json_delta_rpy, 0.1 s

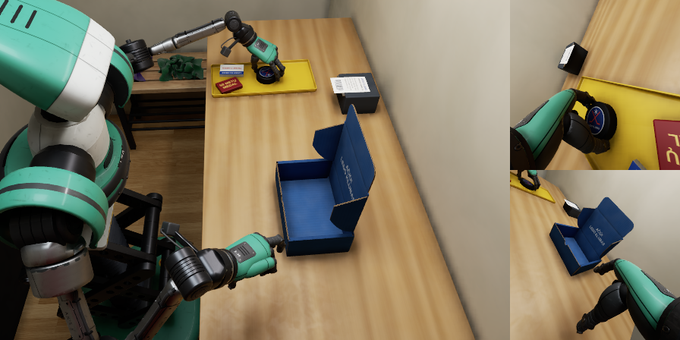R 421 -265 1024, 17 10 -98, 80 57 20, 96, tips 15 -12 123, 24 102 126, 6 106 126, -10 40 66, -21 39 59. L 515 529 883, 14 22 -96, -87 50 -1, 71, tips 15 -5 125, 24 -92 126, 6 -90 126, -10 -40 65, -21 -39 59. Base. Camera 398 -630 1775, 4 63 -78, 100 -6 0

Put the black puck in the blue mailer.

{"left": {"position": {"x": -0.1, "y": -0.4, "z": 1.4}, "grip": 0.57, "index": {"index_x": 0.4, "index_y": 1.3, "index_z": 0.2}, "middle": {"middle_x": 0.0, "middle_y": 1.3, "middle_z": 0.0}, "ring": {"ring_x": 0.0, "ring_y": 0.0, "ring_z": -1.3}, "little": {"little_x": 0.4, "little_y": -0.5, "little_z": -1.3}}}
